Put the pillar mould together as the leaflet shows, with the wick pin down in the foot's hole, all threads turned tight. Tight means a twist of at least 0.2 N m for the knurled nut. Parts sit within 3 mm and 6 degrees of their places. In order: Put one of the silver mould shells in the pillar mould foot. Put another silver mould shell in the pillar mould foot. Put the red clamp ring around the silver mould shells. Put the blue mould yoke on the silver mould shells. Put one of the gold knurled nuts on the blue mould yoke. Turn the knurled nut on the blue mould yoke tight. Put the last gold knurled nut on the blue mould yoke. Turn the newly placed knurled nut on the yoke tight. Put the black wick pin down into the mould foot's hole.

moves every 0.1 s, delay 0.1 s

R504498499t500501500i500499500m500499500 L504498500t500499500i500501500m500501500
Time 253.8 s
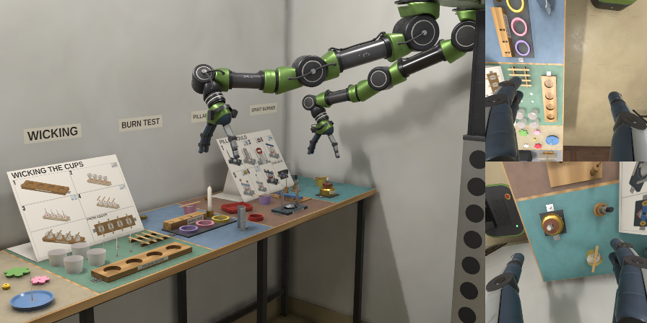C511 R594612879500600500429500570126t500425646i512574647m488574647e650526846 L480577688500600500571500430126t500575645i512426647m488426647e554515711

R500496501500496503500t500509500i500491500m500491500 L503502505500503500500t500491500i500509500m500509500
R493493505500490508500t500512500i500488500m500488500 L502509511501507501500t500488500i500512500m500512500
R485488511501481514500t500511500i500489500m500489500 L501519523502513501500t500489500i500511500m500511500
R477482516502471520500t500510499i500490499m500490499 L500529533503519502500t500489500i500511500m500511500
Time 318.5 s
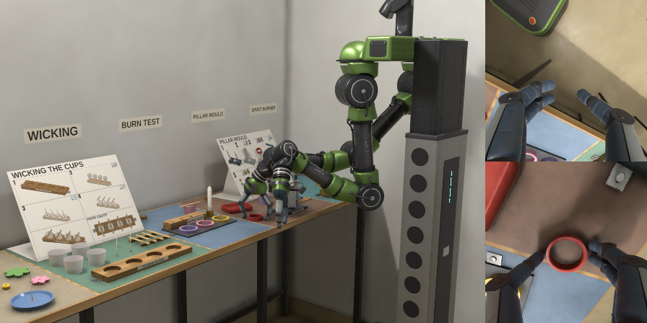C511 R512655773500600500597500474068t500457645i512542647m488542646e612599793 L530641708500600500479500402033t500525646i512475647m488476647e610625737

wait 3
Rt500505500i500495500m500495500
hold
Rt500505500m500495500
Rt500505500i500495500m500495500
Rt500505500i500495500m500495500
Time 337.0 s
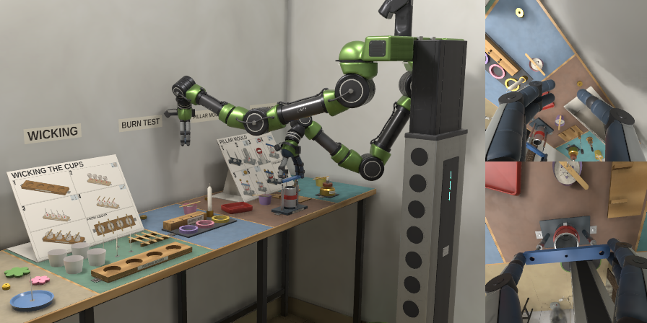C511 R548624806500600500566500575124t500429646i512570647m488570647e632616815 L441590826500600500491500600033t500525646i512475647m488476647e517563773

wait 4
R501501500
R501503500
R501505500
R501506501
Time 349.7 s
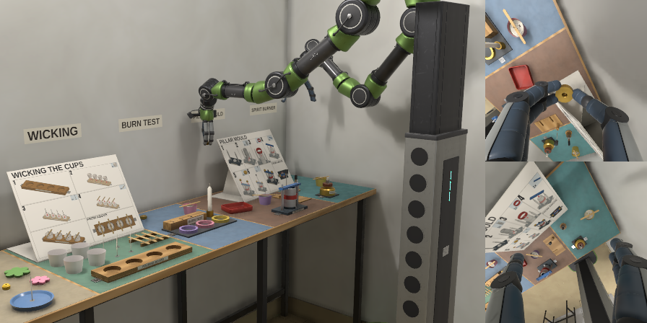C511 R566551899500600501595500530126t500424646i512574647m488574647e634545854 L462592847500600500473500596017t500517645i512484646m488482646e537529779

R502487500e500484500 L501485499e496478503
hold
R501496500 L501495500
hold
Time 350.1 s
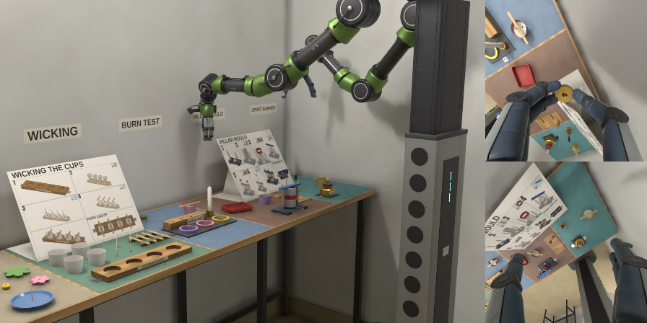C511 R567547899500600500595500530126t500424646i512574647m488574647e635539853 L462588847500600500473500596017t500517645i512484646m488482646e537523779

hold
hold
hold
hold
B496502500
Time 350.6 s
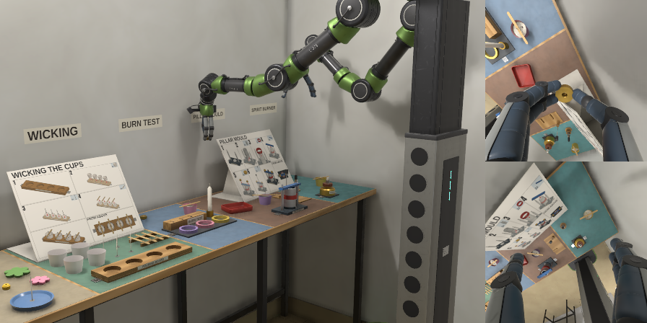C511 R566547899500600501595500530126t500424646i512574647m488574647e635539853 L462588847500600500473500596017t500517645i512484646m488482646e537522779

B485506500
B471512500
B459517500
B451521500
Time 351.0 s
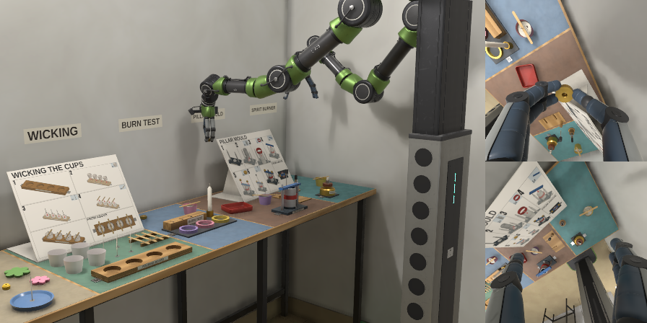C511 R569548893500600500595500530126t500424646i512574647m488574647e637539847 L465589841500600499473501596017t500517645i512484646m488482646e540523773

B446523500
B446522500
B452520500
B462516500
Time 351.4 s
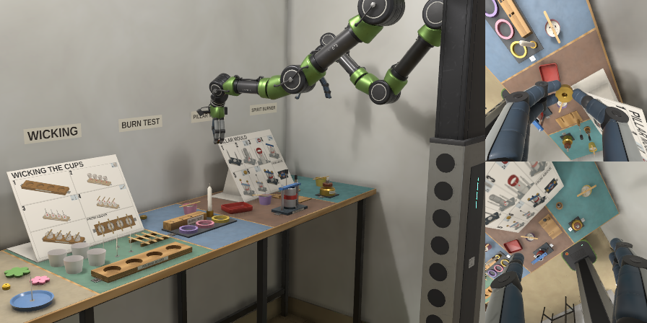C511 R580546867500600501595500530126t500424646i512574647m488574647e646539825 L475587815499600500473499596017t500517645i512484646m488482646e549523750

B474511500
hold
hold
hold
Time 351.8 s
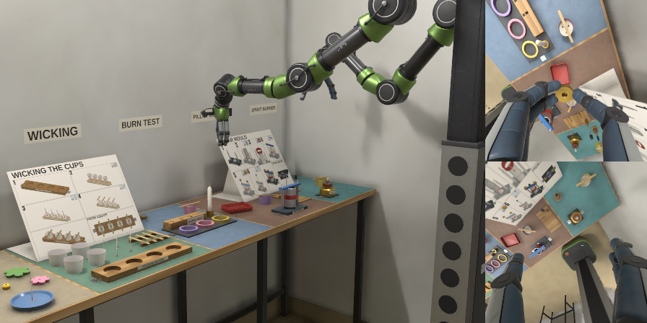C511 R583546858500600501595500530126t500424646i512574647m488574647e651539814 L479587806500600500473500596017t500517645i512484646m488482646e553521740

R501500501
L503497496
hold
hold
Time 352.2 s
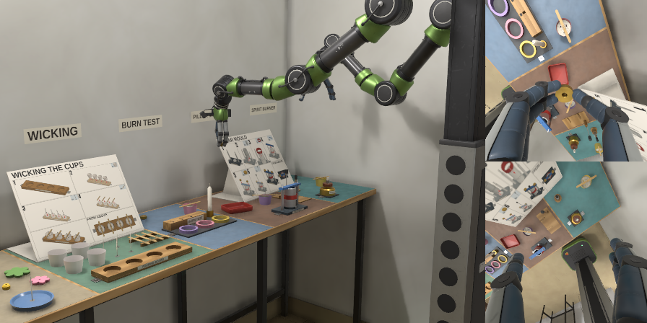C511 R582547860500600500595500530126t500424646i512574647m488574647e651539814 L478588808500600500473500596017t500517645i512484646m488482646e553523740

hold
hold
hold
hold
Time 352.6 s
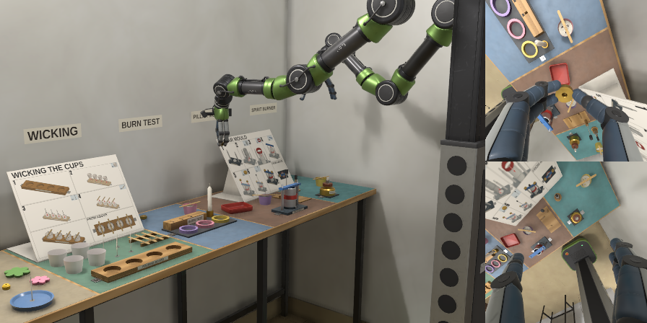C511 R583547859500600501595500530126t500424646i512574647m488574647e651539814 L479588807500600500473500596017t500517645i512484646m488482646e553522739

hold
hold
Lt500490497m500512496
L506500498
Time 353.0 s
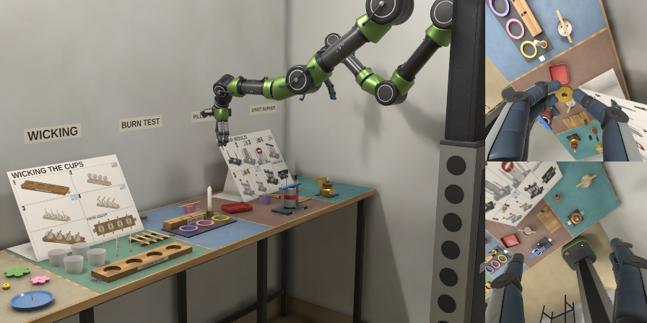C511 R583547860500600500595500530126t500424646i512574647m488574647e651539814 L478588808500600500473500596017t500517645i512484646m488482646e554523739

L515504497
L528510496500499500500
L543516494500498500500
L555521492500497500500
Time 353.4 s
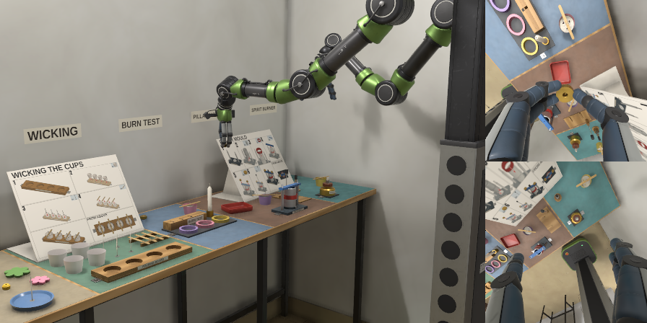C511 R582547860500600500595500530126t500424646i512574647m488574647e651539814 L483590807500600500473500596017t500518645i512485646m488483646e557527738

L563524490500496500500
L567526489500495500500
L568527489500495500500
L568527489500495500500
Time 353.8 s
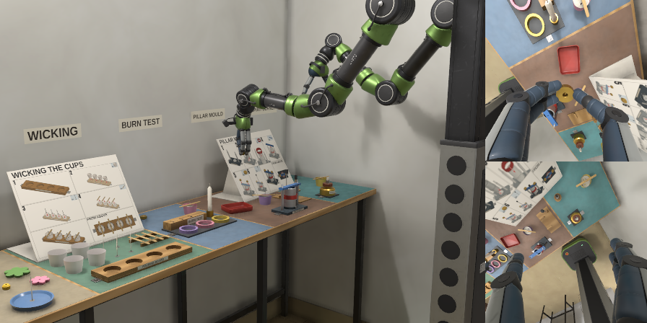C511 R583547859500600500595500530126t500424646i512574647m488574647e651539814 L502598803499600500469500595017t500518645i512485646m488483646e572541731

L568527490500495500500
L568527490500495499500
L567527490500495499500
L563528490500495499500
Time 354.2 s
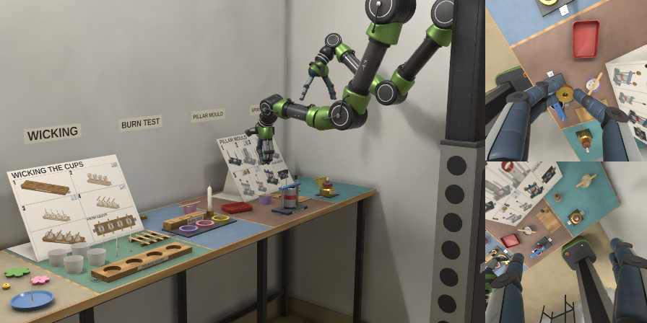C511 R583547860500600500595500530126t500424646i512574647m488574647e651539814 L524607800499600500463500593017t500518645i512485646m488483646e589552721

L554531491500496500500
L540532493500497500500
L524531496
L512524498
